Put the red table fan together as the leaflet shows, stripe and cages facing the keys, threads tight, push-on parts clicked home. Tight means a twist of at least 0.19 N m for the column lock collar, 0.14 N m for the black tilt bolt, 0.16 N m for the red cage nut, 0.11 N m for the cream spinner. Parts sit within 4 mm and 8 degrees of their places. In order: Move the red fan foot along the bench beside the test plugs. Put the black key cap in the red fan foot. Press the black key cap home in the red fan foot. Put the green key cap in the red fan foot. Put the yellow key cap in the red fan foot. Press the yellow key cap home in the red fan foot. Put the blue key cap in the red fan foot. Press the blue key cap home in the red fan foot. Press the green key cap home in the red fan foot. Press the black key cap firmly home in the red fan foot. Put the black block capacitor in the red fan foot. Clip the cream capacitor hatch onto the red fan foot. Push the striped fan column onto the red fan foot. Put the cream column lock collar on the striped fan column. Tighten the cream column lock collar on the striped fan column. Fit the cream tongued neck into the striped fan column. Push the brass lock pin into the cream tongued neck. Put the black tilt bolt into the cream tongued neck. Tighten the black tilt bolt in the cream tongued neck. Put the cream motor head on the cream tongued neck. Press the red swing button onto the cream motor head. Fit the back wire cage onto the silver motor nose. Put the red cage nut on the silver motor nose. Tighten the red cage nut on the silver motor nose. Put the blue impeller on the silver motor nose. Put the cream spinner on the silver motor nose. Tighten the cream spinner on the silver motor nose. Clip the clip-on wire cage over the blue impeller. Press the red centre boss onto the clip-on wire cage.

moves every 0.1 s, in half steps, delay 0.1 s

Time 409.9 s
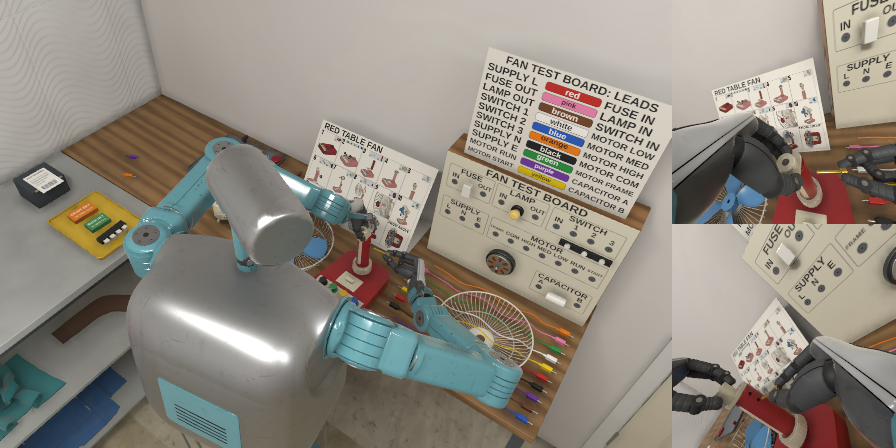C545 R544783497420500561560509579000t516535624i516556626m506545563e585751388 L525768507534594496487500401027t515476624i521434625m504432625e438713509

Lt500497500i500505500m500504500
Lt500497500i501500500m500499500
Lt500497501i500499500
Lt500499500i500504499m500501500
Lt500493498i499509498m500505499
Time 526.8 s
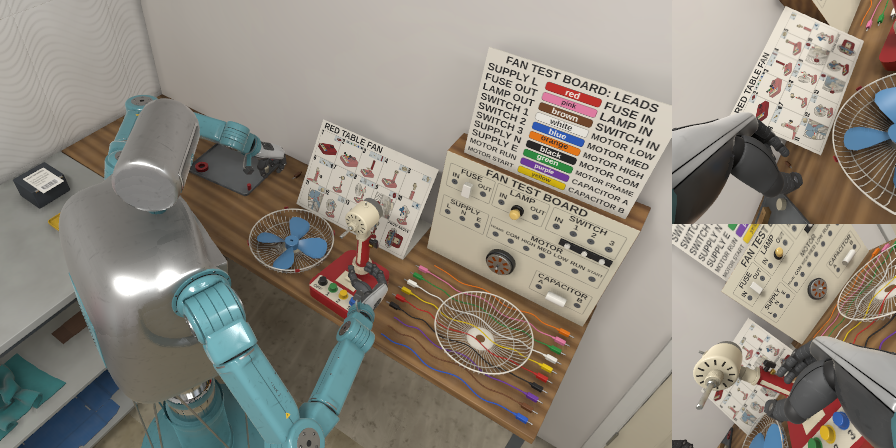C545 R523775479461500592588531537037t514521624i521573625m504572626e486769362 L454775576491598517417502444017t515475624i515431626m506457574e367724573

L440564589488464495500
L440568586490466493500
L441572582491466492500
L442576577493464490500
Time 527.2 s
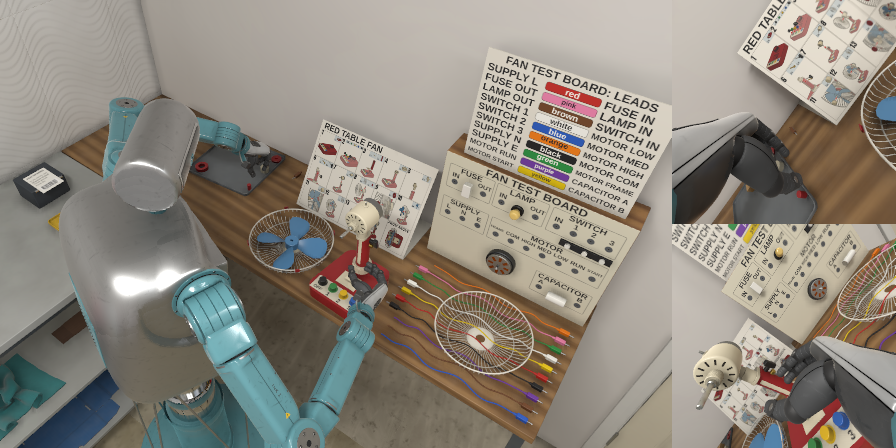C545 R523775479461500592588531537037t514521624i521573625m504572626e486769362 L442790594492599507435500424017t515475624i515431626m506457574e358725571

L446578570493462490500e490504496
L462564547494470489500
L481544526497478492500
L489528512498486496500
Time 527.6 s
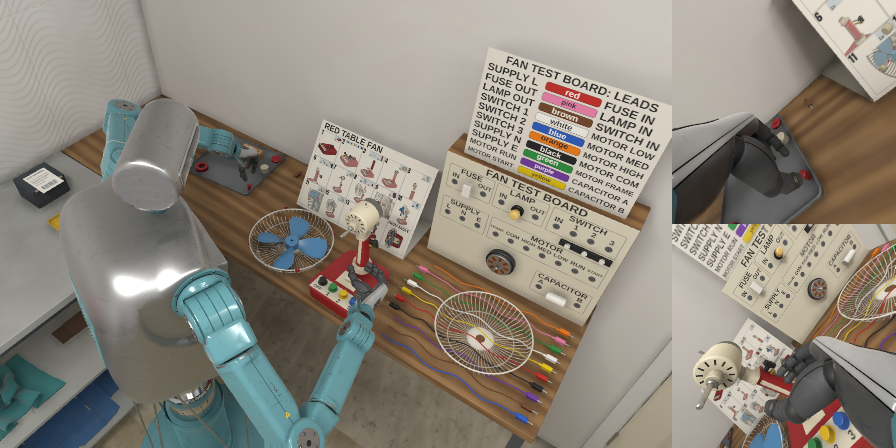C545 R523775479461500592588531537037t514521624i521573625m504572626e486769362 L433804605498600501454500411017t515475624i515431626m506457574e357726570

L496514504500494497500
L499506501
hold
L500502500500500500500
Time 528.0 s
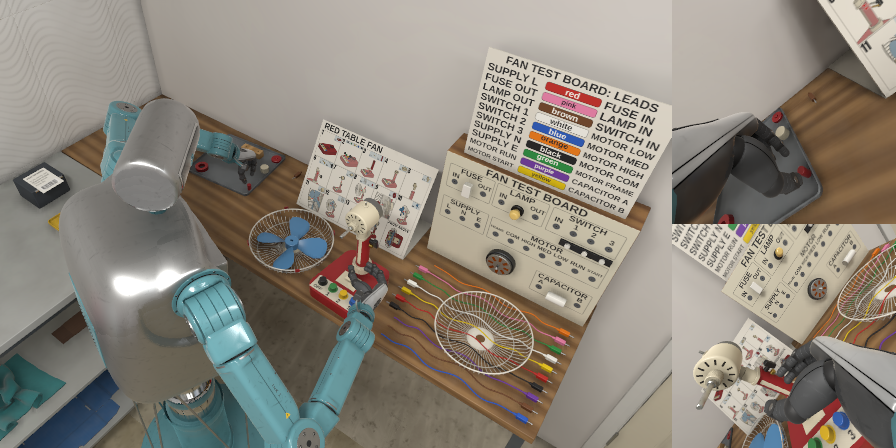C545 R523775479461500592588531537037t514521624i521573625m504572626e486769362 L433806606500600500456500410017t515475624i515431626m506457574e357727570

hold
hold
hold
L501522501
L501542501
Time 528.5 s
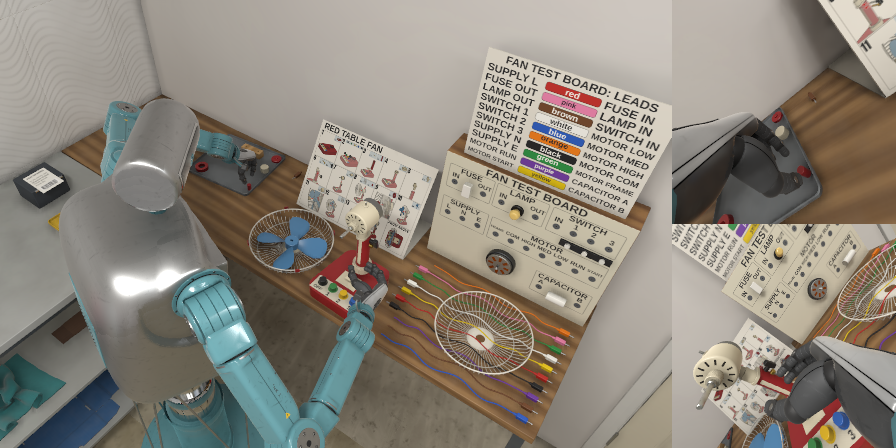C545 R523775479461500592588531537037t514521624i521573625m504572626e486769362 L433808606500600500456500410017t515475624i515431626m506457574e357728570

L500546503
L500536503
L500520500
hold
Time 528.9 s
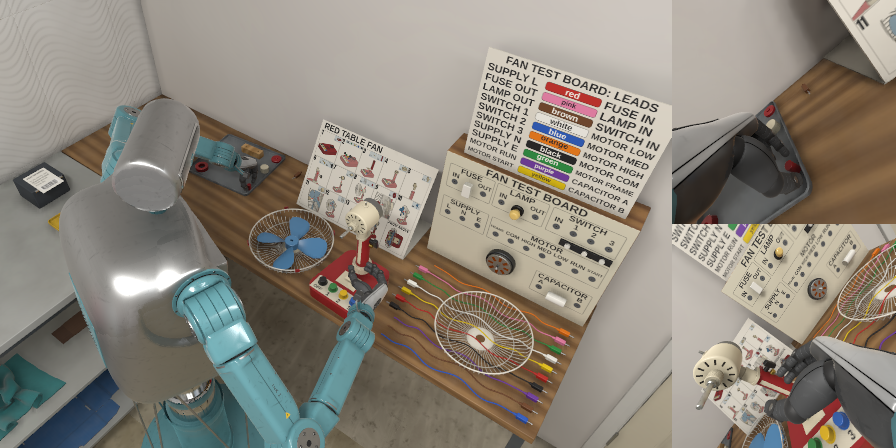C545 R523775479461500592588531537037t514521624i521573625m504572626e486769362 L433816606500600500457500410017t515475624i515431626m506457574e360731570

hold
Lt500497500i500503500
Lt500495500i500506500
Lt500495500i500506500
Lt500495500i500506500
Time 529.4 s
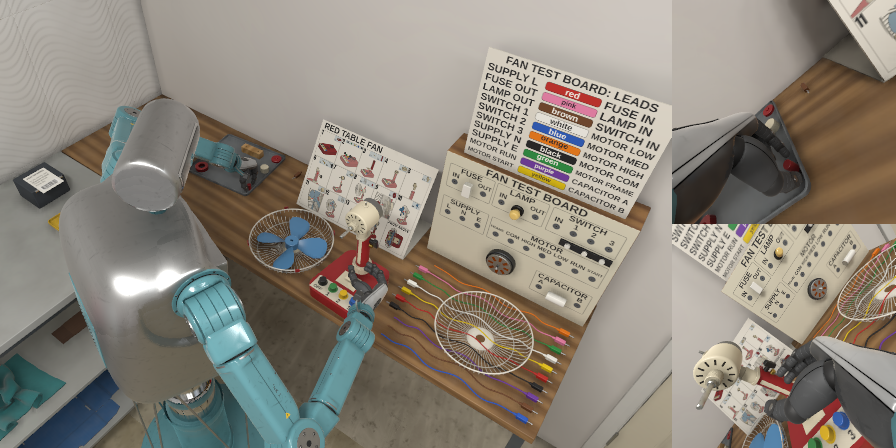C545 R523775479461500592588531537037t514521624i521573625m504572626e486769362 L433816606500600500456500410011t515472624i515434626m506457574e360731570

Lt500496500i500506500
Lt500496500i501506500
Lt500496500i501506500
Lt500498500i501503500
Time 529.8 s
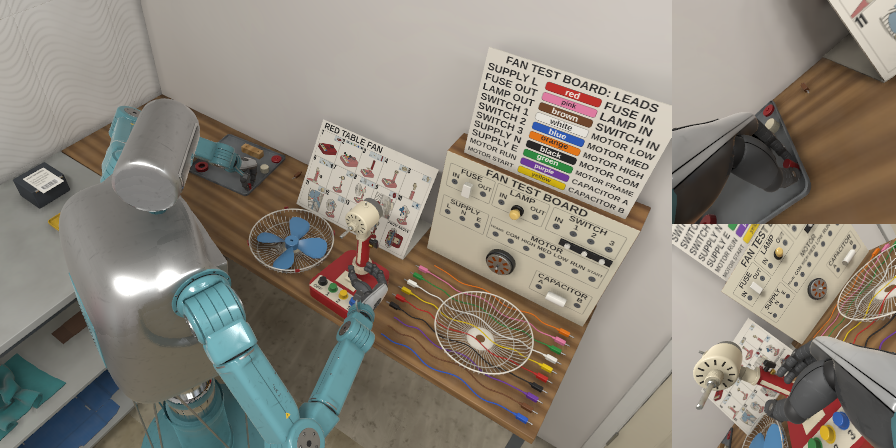C545 R523775479461500592588531537037t514521624i521573625m504572626e486769362 L433816606500600500456500410004t515468625i516441626m506457574e360731570

Lt500496499i500505498m500500499
Lt500492497i501509496m500500497
Lt501488496i502512495
Lm500500497
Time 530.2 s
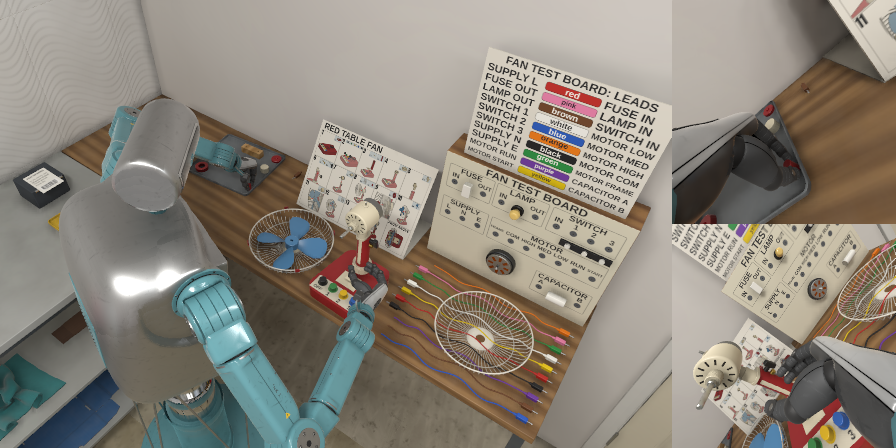C545 R523775479461500592588531537037t514521624i521573625m504572626e486769362 L433816606500600500457500410002t515467624i516443625m506456572e360731570

Lt501488496m500500497
Lm500500497
Lm500500497
L500496500
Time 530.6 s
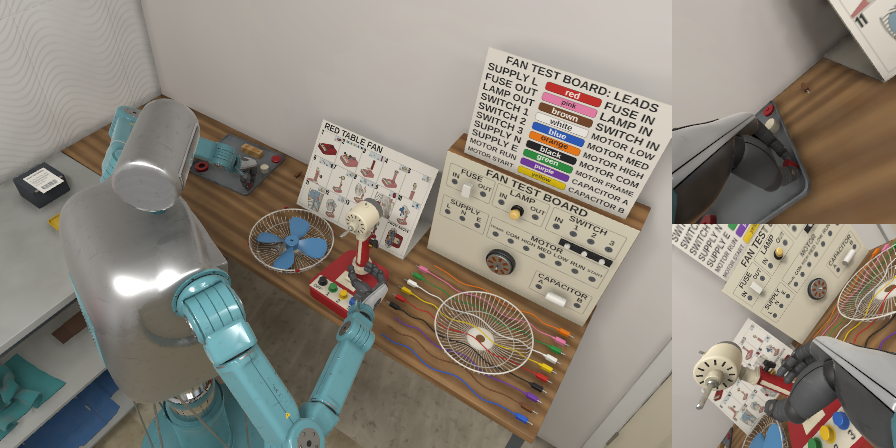C545 R523775479461500592588531537037t514521624i521573625m504572626e486769362 L433816606500600500457500410001t515466624i516443625m506456569e360731570

L500468500m500500497
L503440497
L516434482m500500497
L534440466500504500500
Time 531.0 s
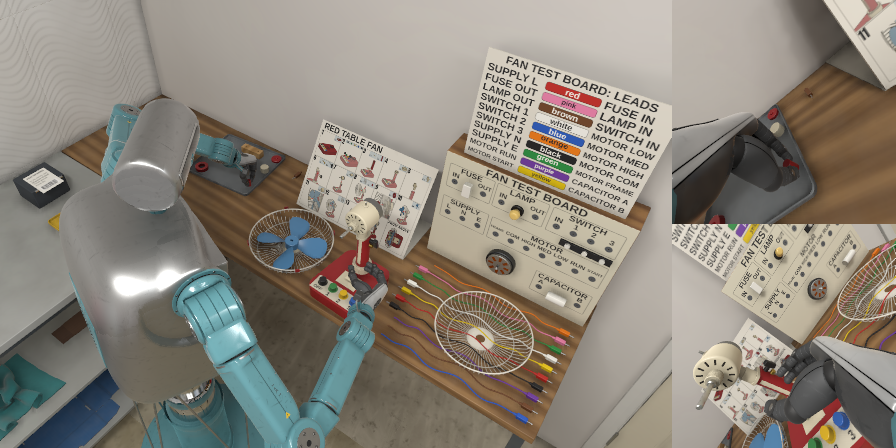C545 R523775479461500592588531537037t514521624i521573625m504572626e486769362 L434807606500600501457501410001t515466624i516443625m506456566e357728570

L554444447499512501500
L568446432500518503500t502489497m500499498
L576444423500522503500e546500512
L579444420500524503500e556496513
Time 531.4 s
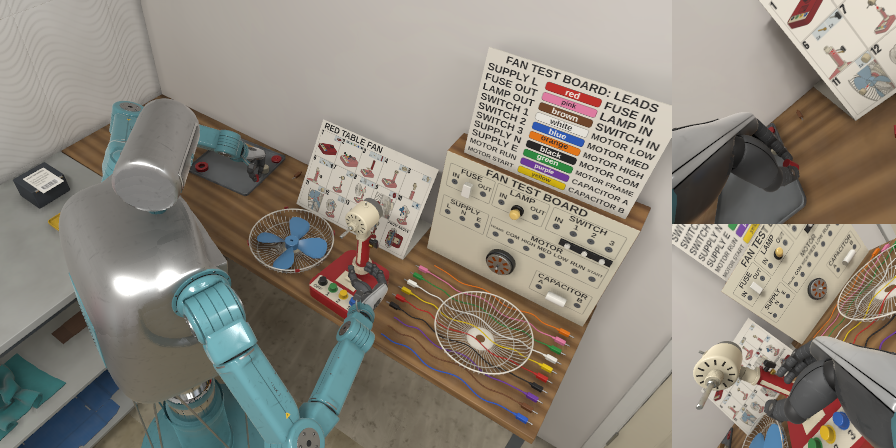C545 R523775479461500592588531537037t514521624i521573625m504572626e486769362 L446795593499600501448500415002t516466624i516443625m507455563e364728572

L579444420499524501500
L577444419499526501500
L577444419499526501500
L579444420499526501500
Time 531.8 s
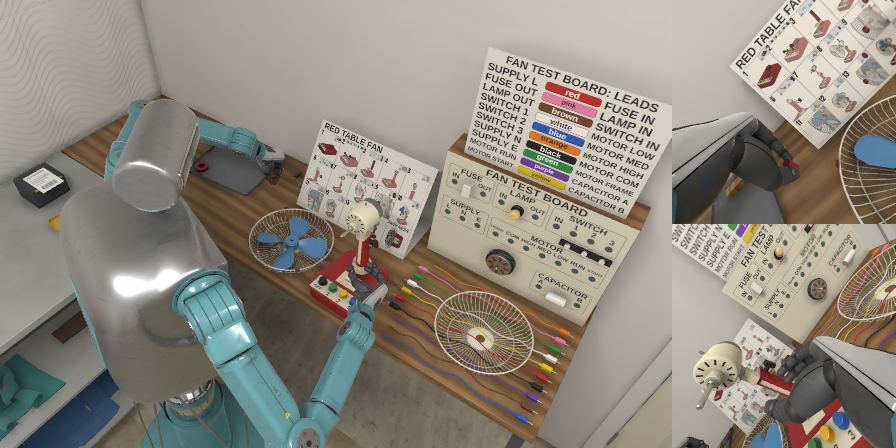C545 R523775479461500592588531537037t514521624i521573625m504572626e486769362 L463783576498600501433499426002t516466624i516443625m507455563e378727574

L579442420499528501500
L577442419499530501500
L576442420499530501500e585478491
L576440420499530499500e584474485
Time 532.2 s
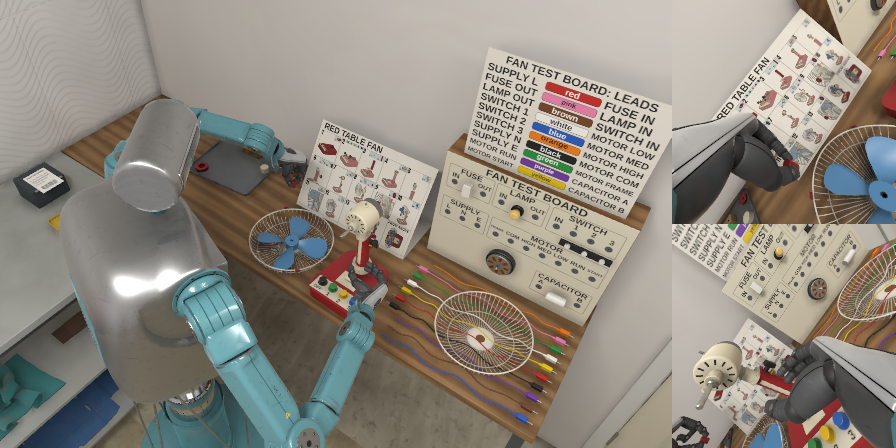C545 R523775479461500592588531537037t514521624i521573625m504572626e486769362 L479771558497600501419498442002t516466624i516443625m507455563e396725573

L576440420499530499500e581474480
L576440420499532499500
L575438422500534497500
L573440423500534497500
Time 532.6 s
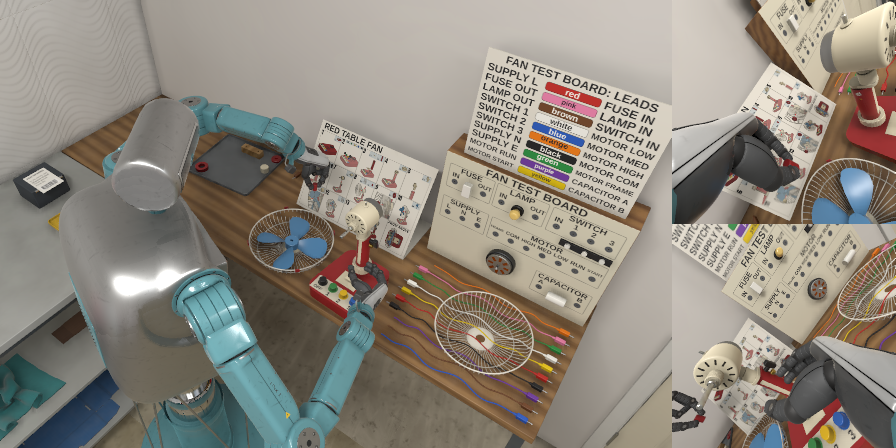C545 R523775479461500592588531537037t514521624i521573625m504572626e486769362 L496757541497600501407498462002t516466624i516443625m507455563e414720567

L569442428499534499500
L562446432499532499500
L554454441500528497500
L547460448498526496500e541476467
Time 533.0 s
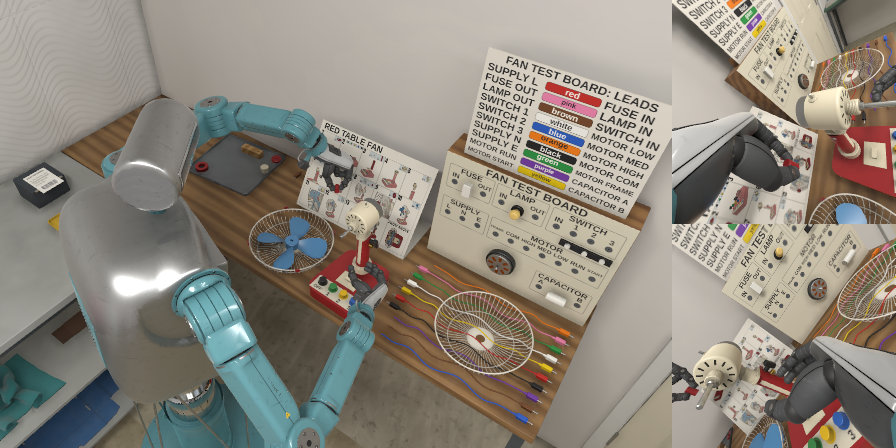C545 R523775479461500592588531537037t514521624i521573625m504572626e486769362 L510745526498600501401498486002t516466624i516443625m507455563e428714558

L541466456498524496500
L538468462500522497500
L535472462500520497500
L534476463500520497500
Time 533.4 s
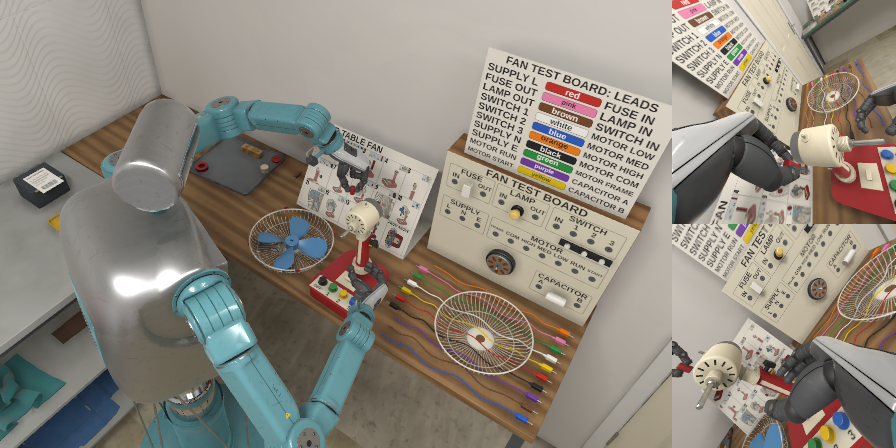C545 R523775479461500592588531537037t514521624i521573625m504572626e486769362 L519738516500600501400500504002t516466624i516443625m507455563e436710551

L530484468500516497500
L527494473501510499500
L516500482501506499500
L508500491
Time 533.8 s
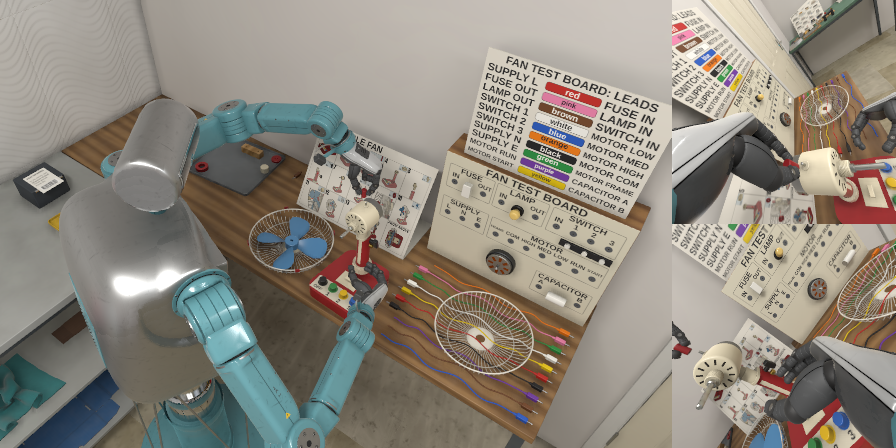C545 R523775479461500592588531537037t514521624i521573625m504572626e486769362 L525735510501600501401501514002t516466624i516443625m507455563e440709546

L503500497
hold
L501500499
hold
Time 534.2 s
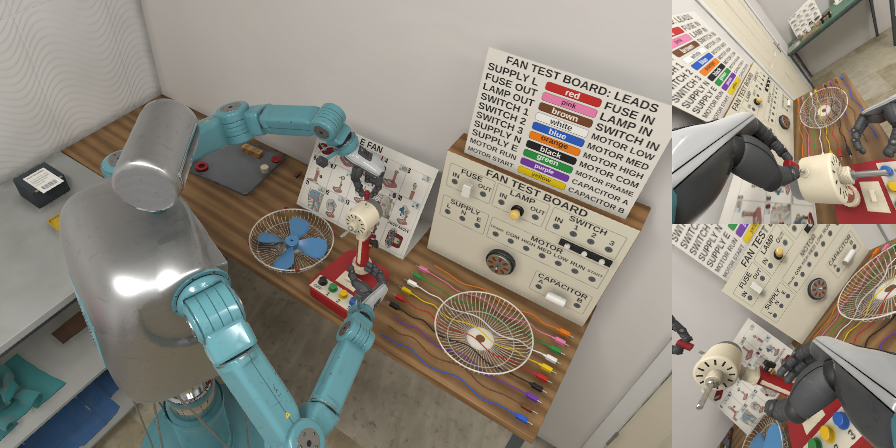C545 R523775479461500592588531537037t514521624i521573625m504572626e486769362 L526735509502600501401501515002t516466624i516443625m507455563e441709545

hold
hold
L499508501
L499518501501502501500
L500520500
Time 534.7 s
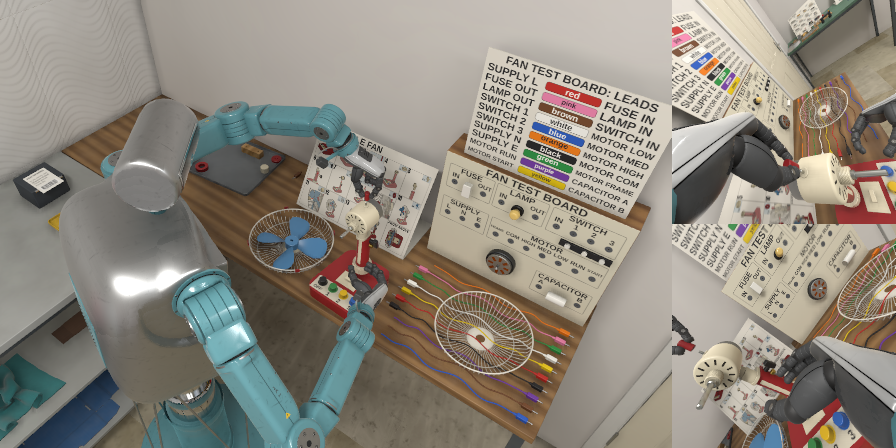C545 R523775479461500592588531537037t514521624i521573625m504572626e486769362 L526737509501600502401501515002t516466624i516443625m507455563e441710545

L500514500500500500500
L500512500
L500510500
L500508500
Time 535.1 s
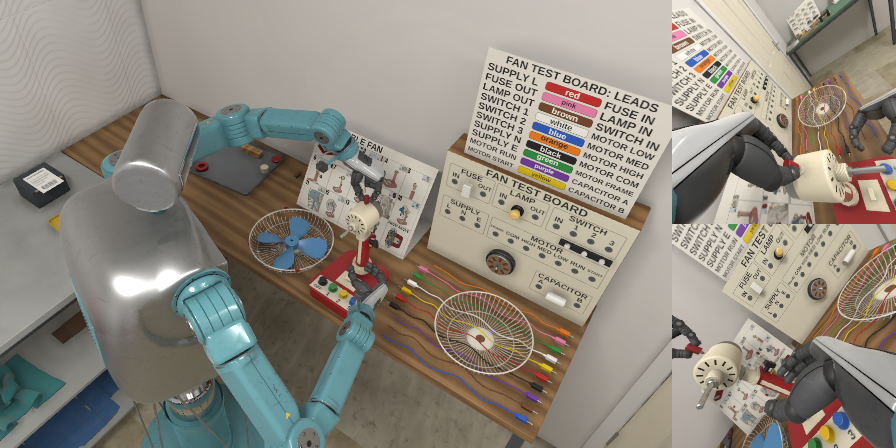C545 R523775479461500592588531537037t514521624i521573625m504572626e486769362 L526740509501600501401501515002t516466624i516443625m507455563e440712546

hold
hold
L500500500
hold
hold
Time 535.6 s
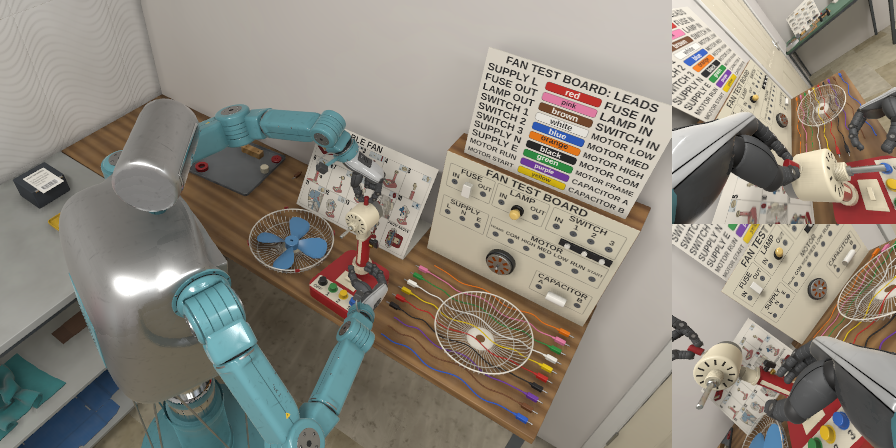C545 R523775479461500592588531537037t514521624i521573625m504572626e486769362 L526740509501600502401501515002t516466624i516443625m507455563e440712546

L500504500
L500506500t501491498i501508498
Lt500497499i500503499
Lt500501500i500499500
Lt500502500
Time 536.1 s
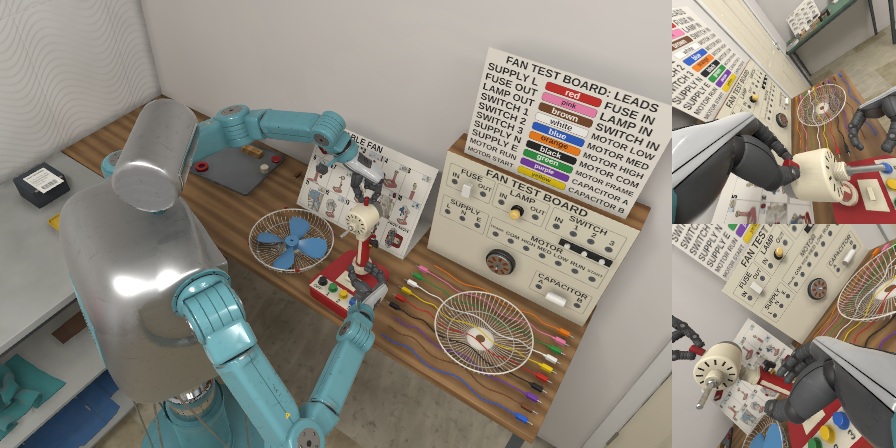C545 R523775479461500592588531537037t514521624i521573625m504572626e486769362 L526740509501600502401501515003t516467624i516442626m507455563e440712546

Lt500502500i500498500
Lt500502500i500498500
Lt500505500i499493500m500500502
Lt500504500
Lm500501507
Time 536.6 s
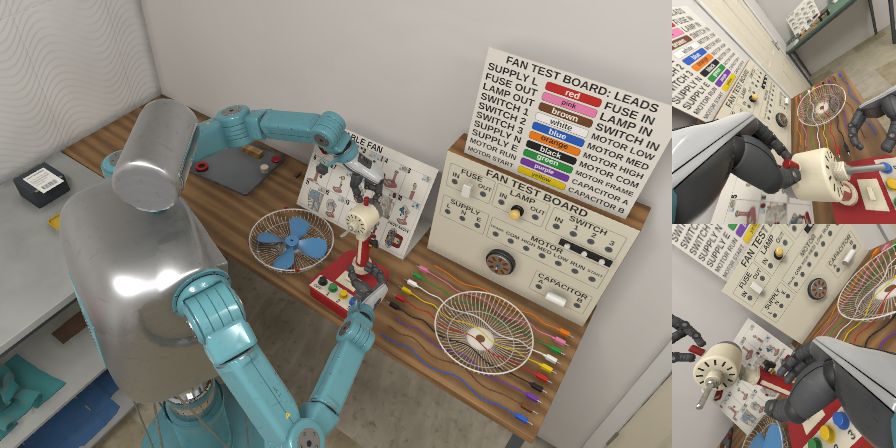C545 R523775479461500592588531537037t514521624i521573625m504572626e486769362 L526741509501600502401501515010t516472624i516437625m507455564e440712546

Lm500501504
Lm500501507
Lm500500505
Lt499500500m500500505
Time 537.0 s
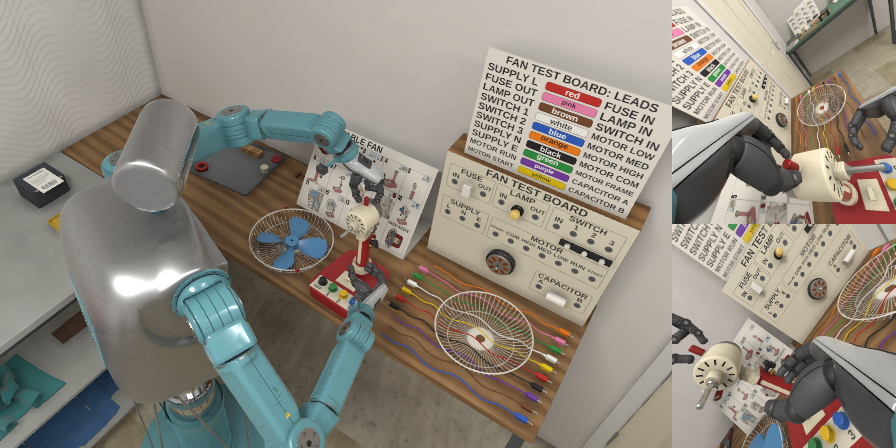C545 R523775479461500592588531537037t514521624i521573625m504572626e486769362 L526741509501600502401501515012t516473624i515434626m507457571e440712546

hold
hold
L500478503t500495500i500505500
L500460503
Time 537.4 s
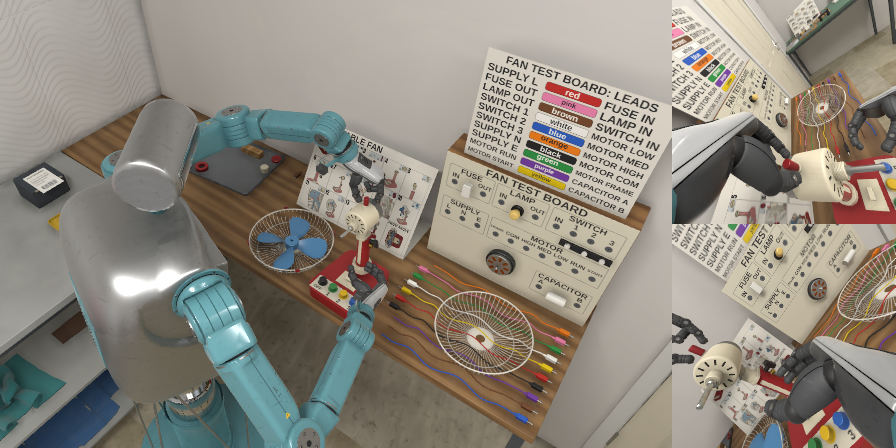C545 R523775479461500592588531537037t514521624i521573625m504572626e486769362 L526739509501600501401501515011t515472624i515435626m507457574e440711546

L499468501t500495500i500506500
Lt500496500i501506500
L501498501t500496500i501506500
Lt500496500i501506500
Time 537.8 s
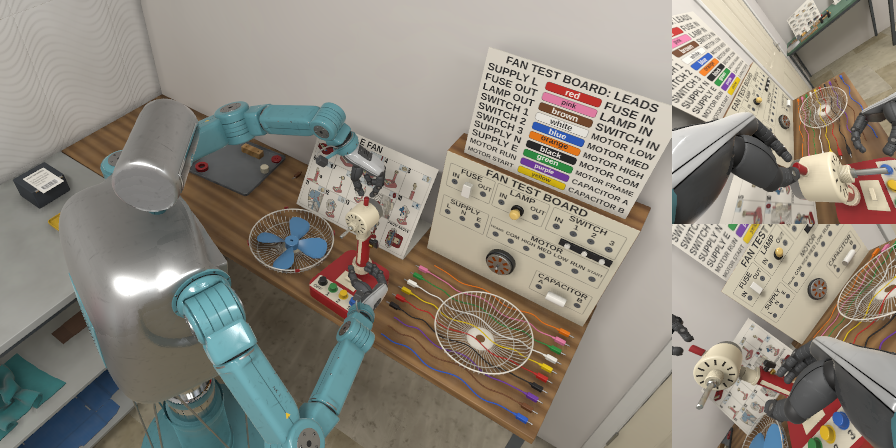C545 R523775479461500592588531537037t514521624i521573625m504572626e486769362 L526735509501600501401501515001t515466624i516443626m507457574e441709545

Lt500496500i501506500
Lt500496500i501505499
L500502500t500496500i500504499
L500510500t500495500
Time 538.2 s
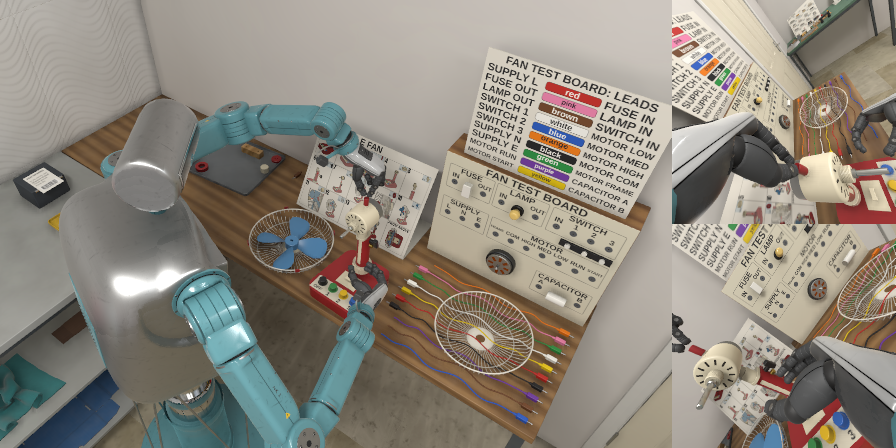C545 R523775479461500592588531537037t514521624i521573625m504572626e486769362 L526735509501600502401501515000t515462625i517449625m507457574e441709545

L500518500t500495500
L500520500t500494498i501507498m500500499
L500518500t501492497i502510497m500500497
L501520501t502483493i504519492
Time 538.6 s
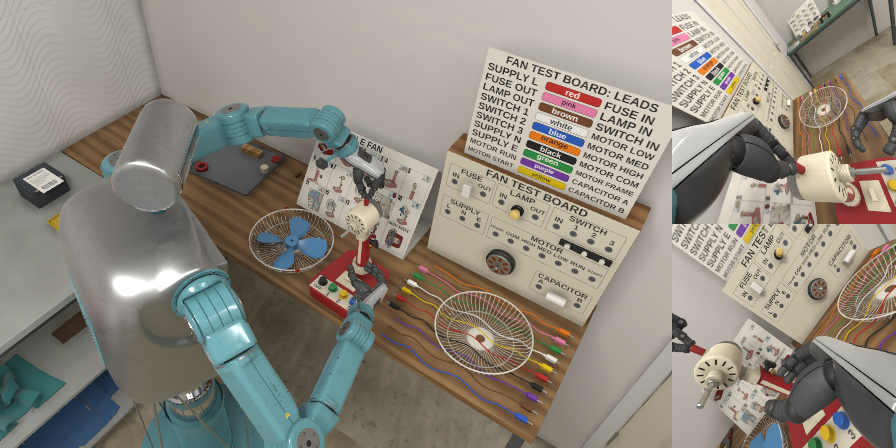C545 R523775479461500592588531537037t514521624i521573625m504572626e486769362 L526737509502600501401502515000t515460624i517449626m507457573e440711545

Lt503474488i505527487m500500497
Lm500500497
Lt503477490i504522489m500500497
Lt504474488i505525487m500500497
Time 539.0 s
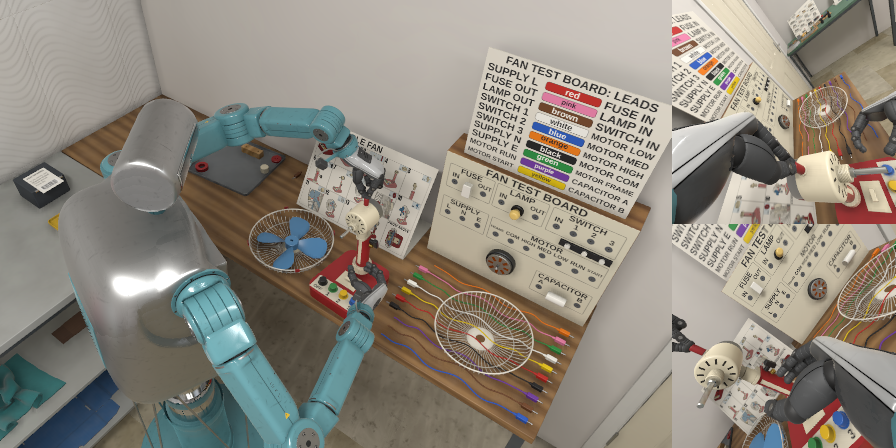C545 R523775479461500592588531537037t514521624i521573625m504572626e486769362 L526737509502600501401502515000t514459624i517451625m507456569e440711545

L501522501m500500497e496502504
L500524503m500500497
L500524503m500500497
hold
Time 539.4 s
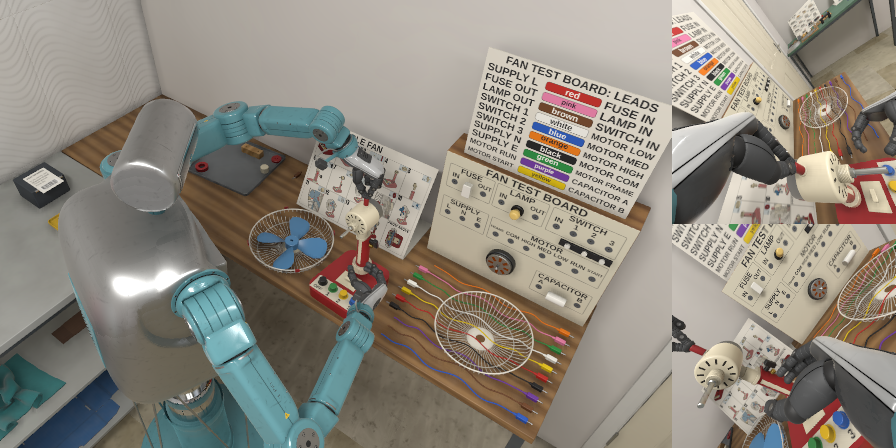C545 R523775479461500592588531537037t514521624i521573625m504572626e486769362 L526737509503600501401502515000t514459624i517450625m507456565e440710546

Lm500499498
hold
L501522501
L501510501
L500496503t504475489
L500494503t503484493i503516492m500500502
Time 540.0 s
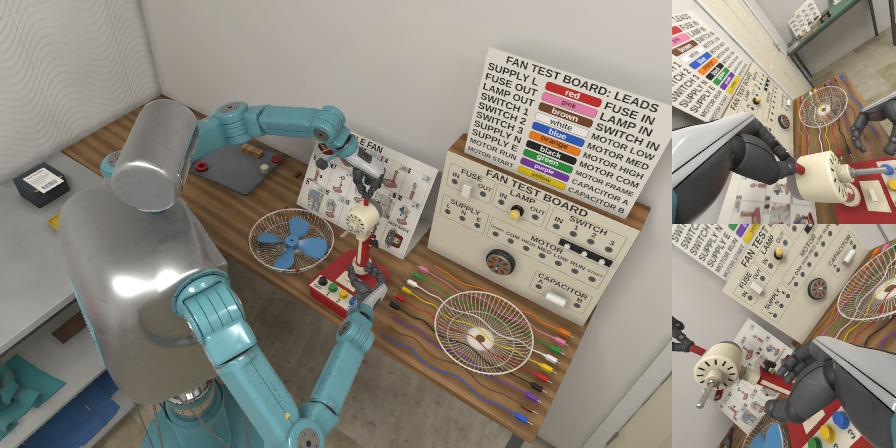C545 R523775479461500592588531537037t514521624i521573625m504572626e486769362 L526737509501600501401501515000t514458624i517451625m507455563e440709546

L500496500t502501498i500498499m500500506
Lt502513501i498485501m499499508
Lt501514501i498482501m500500506
Lt500511501i498488500m500501505
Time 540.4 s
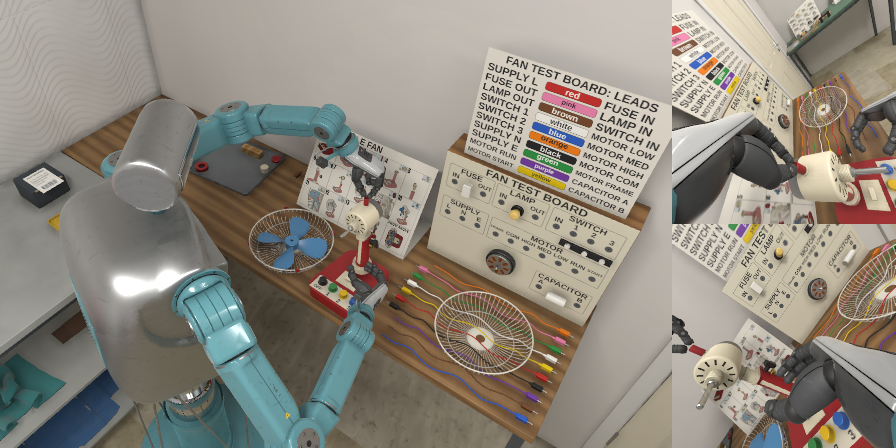C545 R523775479461500592588531537037t514521624i521573625m504572626e486769362 L526736509501600502401501515006t515468624i516439626m506455571e440709545

Li499495500
hold
L500502500m500500501
L500508500
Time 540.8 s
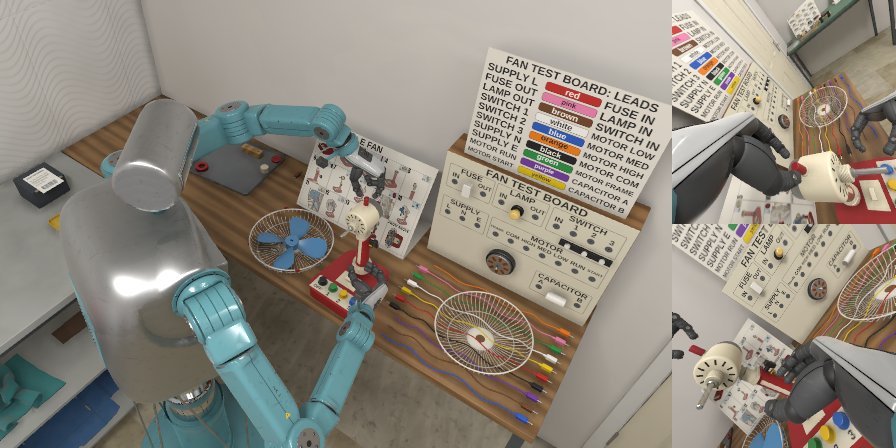C545 R523775479461500592588531537037t514521624i521573625m504572626e486769362 L526736509501600502401501515012t515473624i515434626m506456574e440709545

L500516500
L500520500
L500520500
L500512500
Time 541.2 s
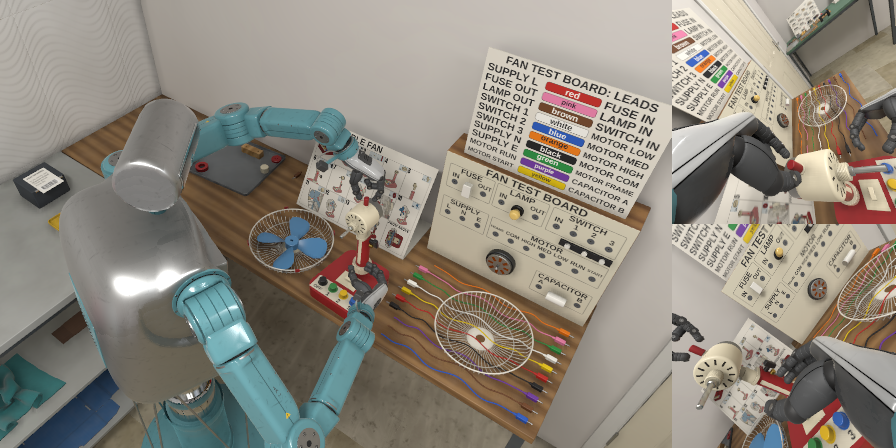C545 R523775479461500592588531537037t514521624i521573625m504572626e486769362 L526740509501600501401501515013t515473624i515434626m507456574e440711546

L500504500
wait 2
Lt500495500i500506500
hold
Lt500495500i501507500
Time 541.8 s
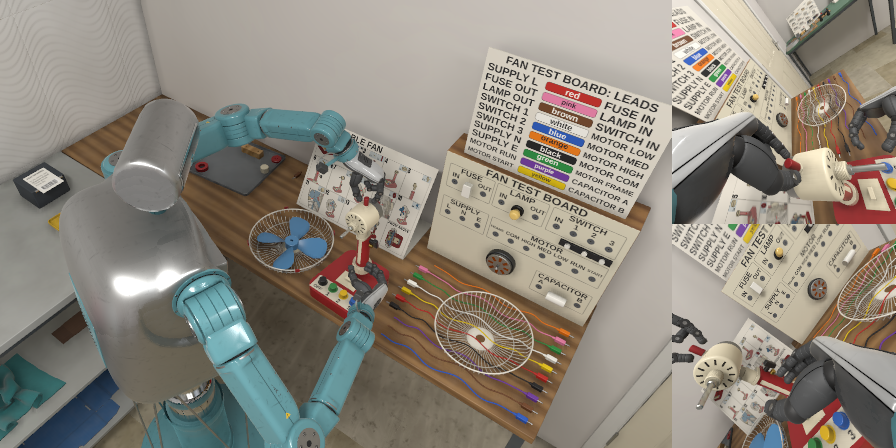C545 R523775479461500592588531537037t514521624i521573625m504572626e486769362 L526740509501600502401501515007t515469624i515438626m507456574e440712546

Lt500496500i501507500
Lt500496500i501506500
Lt500499500i500503499
Lt501493498i501508497m500500499
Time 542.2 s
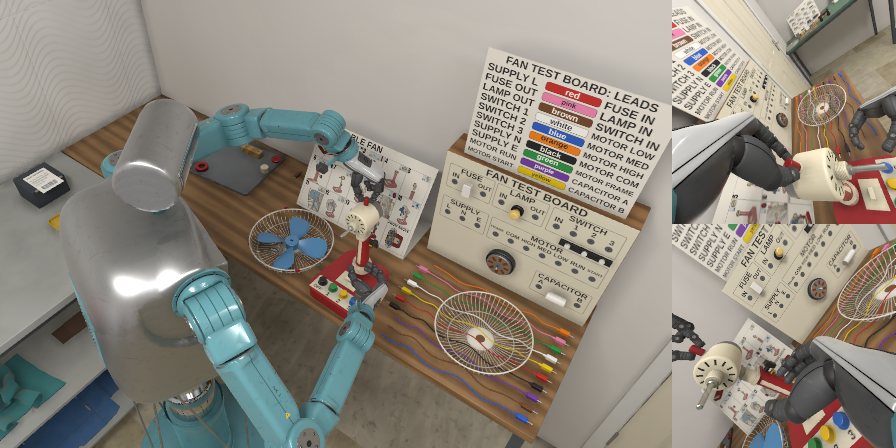C545 R523775479461500592588531537037t514521624i521573625m504572626e486769362 L526740509501600502401501515003t515468625i516442626m507456574e440711546

Lt502486495i503515494m500500497
Lt502481493i503518492
Lm500500497
Li504518493m500500497
Li503518493m500500497
Lm500500497
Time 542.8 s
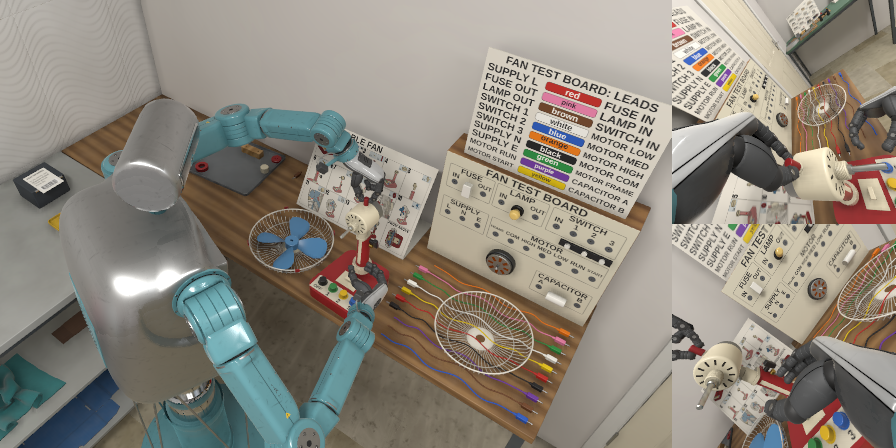C545 R523775479461500592588531537037t514521624i521573625m504572626e486769362 L526740510501600502401501515001t516466624i518443626m507456569e440712546

hold
Lm500500497
hold
L500496500m500500497
hold
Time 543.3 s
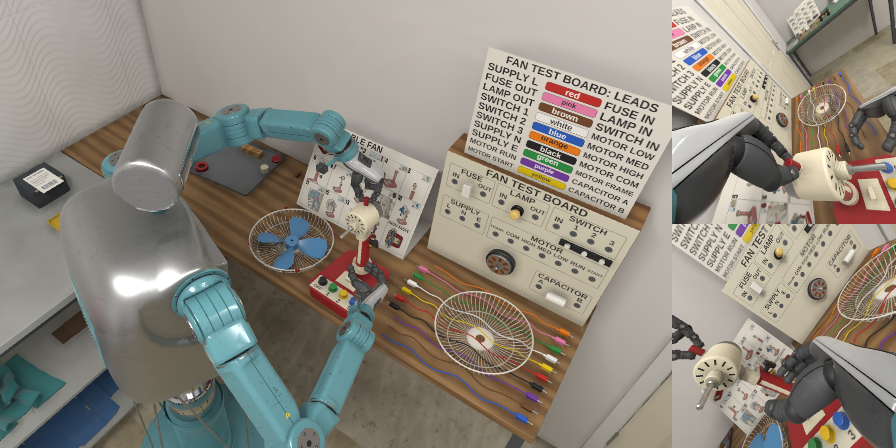C545 R523775479461500592588531537037t514521624i521573625m504572626e486769362 L526740509501600502401501515001t515466624i516443626m507456566e440711546

L500494500m500499498
hold
hold
hold
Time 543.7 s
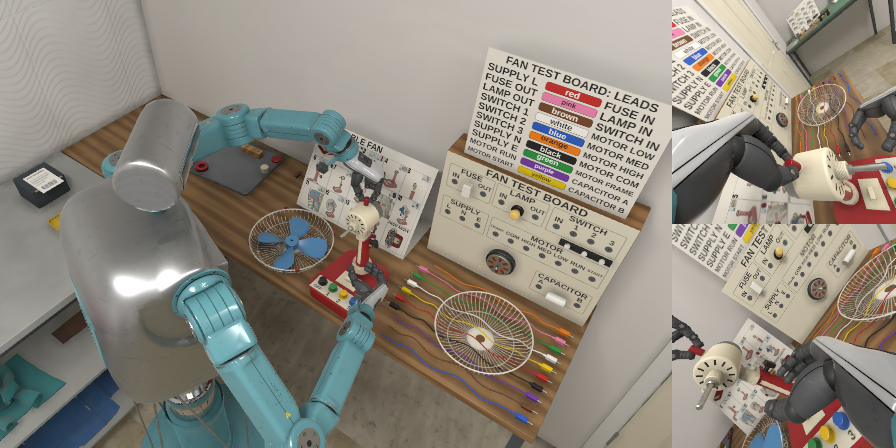C545 R523775479461500592588531537037t514521624i521573625m504572626e486769362 L526740509501600501401501515002t515466624i516443626m507455563e440711546

hold
hold
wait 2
L500502500
L500504500
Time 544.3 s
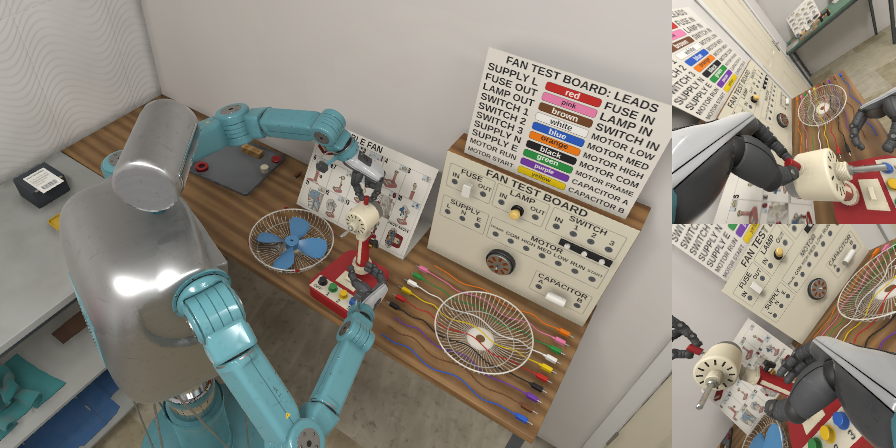C545 R523775479461500592588531537037t514521624i521573625m504572626e486769362 L526740509501600502401501515002t515466624i516443626m507455563e440711546

hold
L500500500
hold
L500498500
L500488500
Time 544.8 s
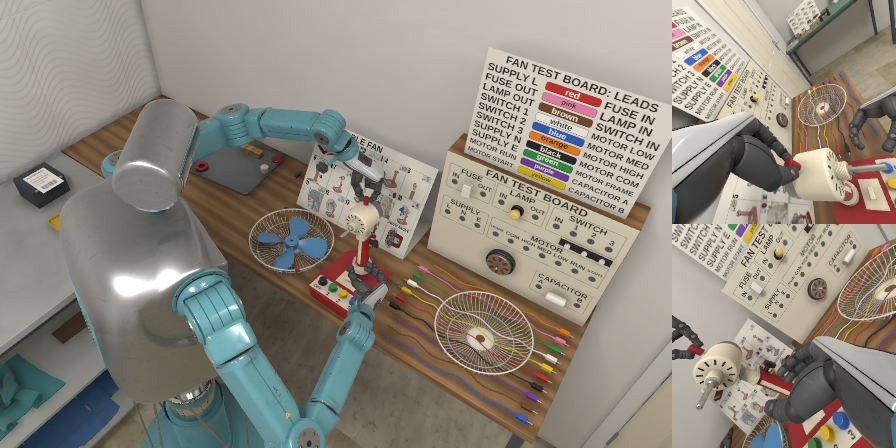C545 R523775479461500592588531537037t514521624i521573625m504572626e486769362 L526740509501600502401501515002t515466624i516443626m507455563e440711546

L500478500
L500476500
L500480500
L500486500
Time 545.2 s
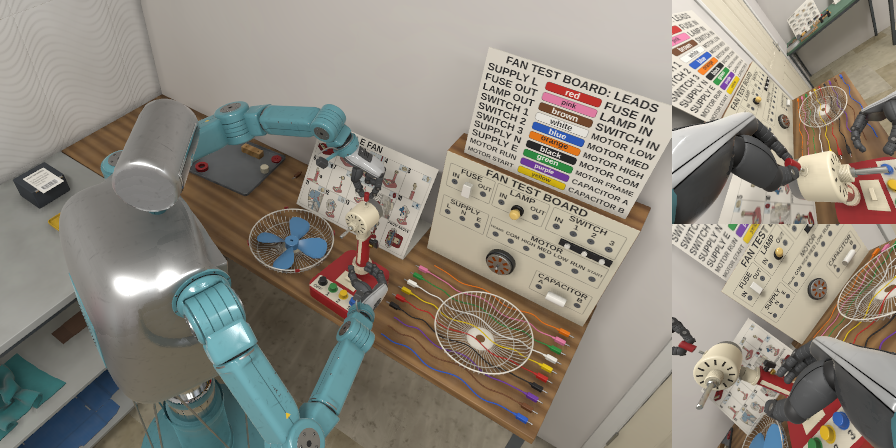C545 R523775479461500592588531537037t514521624i521573625m504572626e486769362 L526735509501600501401501515002t515466624i516443626m507455563e441709545

L500492500
hold
hold
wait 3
L499512501501500499500t504475490i505526488
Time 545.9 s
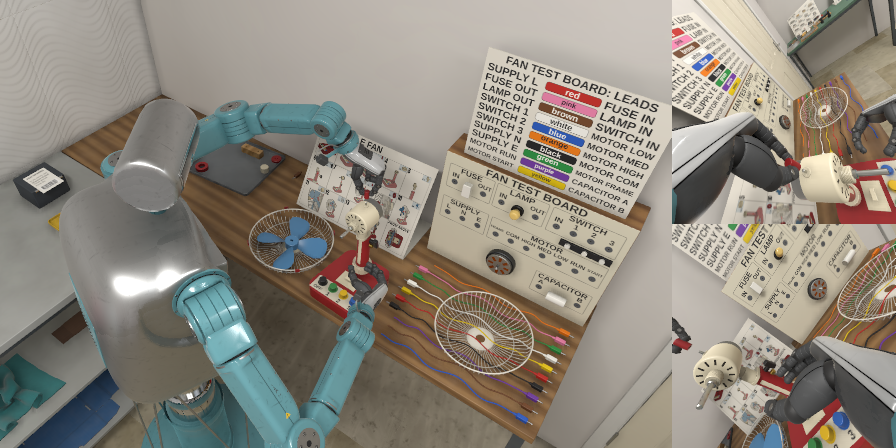C545 R523775479461500592588531537037t514521624i521573625m504572626e486769362 L526734509501600502401501515002t515466624i516443626m507455563e441708545

L499522501t504473489i505527487
L499522501500500497500t504472488m500500499
L500516500i505527487
L500514500
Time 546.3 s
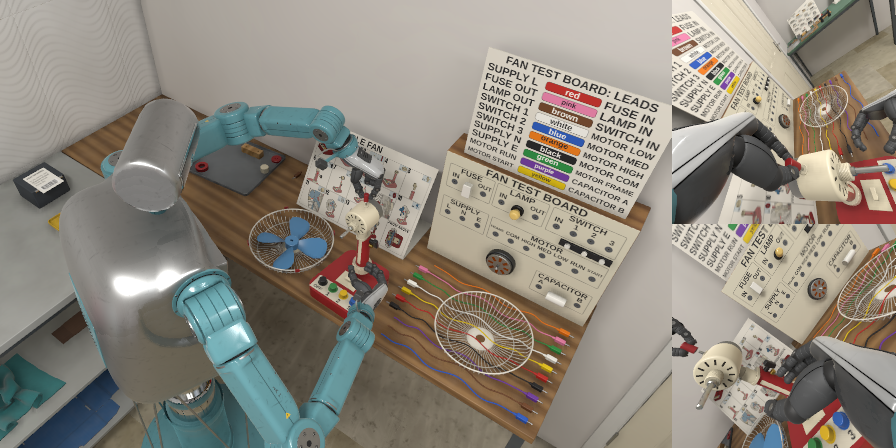C545 R523775479461500592588531537037t514521624i521573625m504572626e486769362 L526738509503600502401503515001t515466624i517444626m507455563e440711547

L500514500
L500512500
L500510500
L500508500
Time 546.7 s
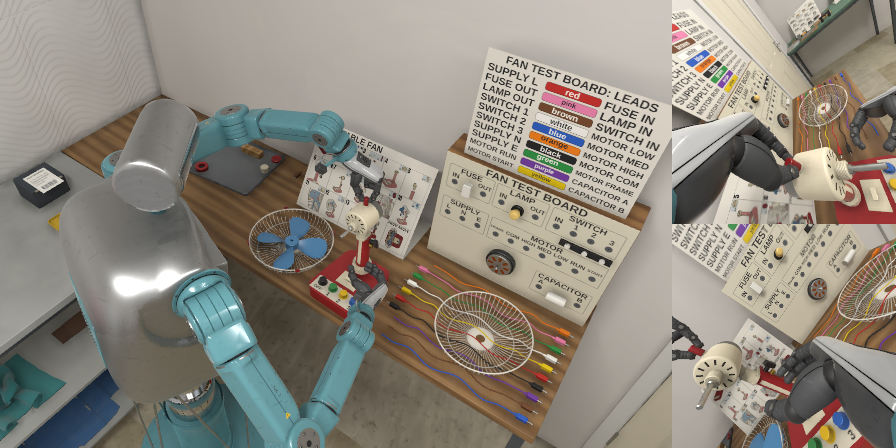C545 R523775479461500592588531537037t514521624i521573625m504572626e486769362 L526740509503600502401503515001t515465624i516444626m507455563e440712547

L500508500
hold
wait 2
L500512500
L500516500
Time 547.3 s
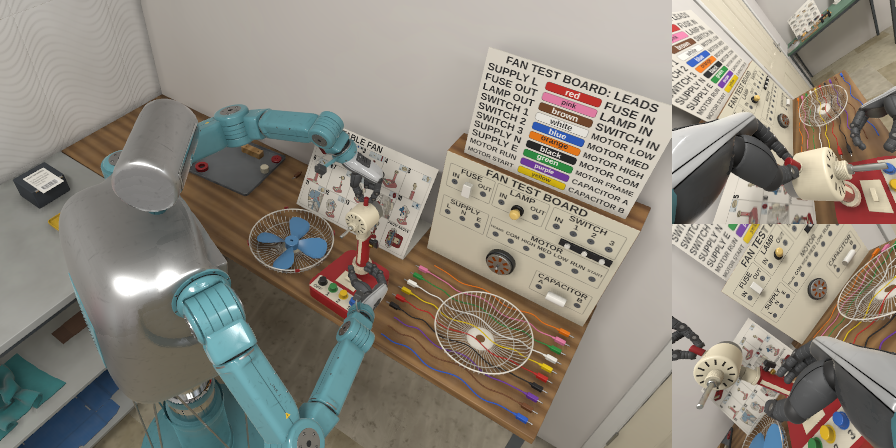C545 R523775479461500592588531537037t514521624i521573625m504572626e486769362 L526741509503600502401503515001t515465624i516443626m507455563e440713547

hold
hold
L501518501
L501520501
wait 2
L500514500
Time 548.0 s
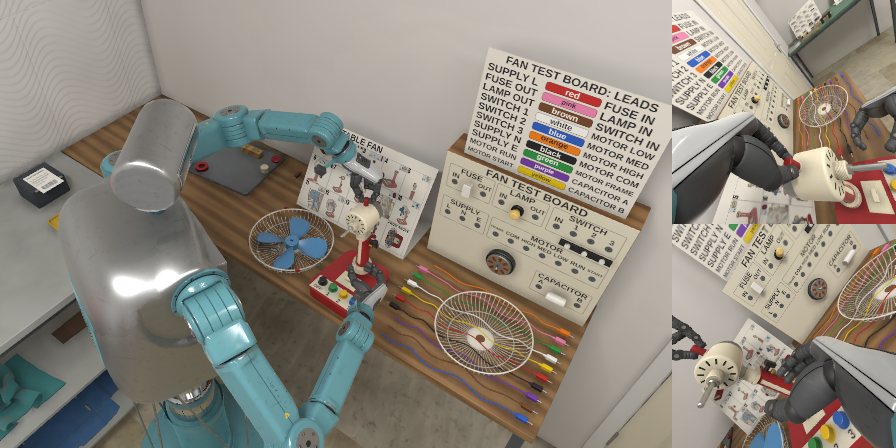C545 R523775479461500592588531537037t514521624i521573625m504572626e486769362 L526741509504600502401504515001t515465624i516444626m507455563e439713547

L500508500
L500502500
L500498500i505528486
L500498500
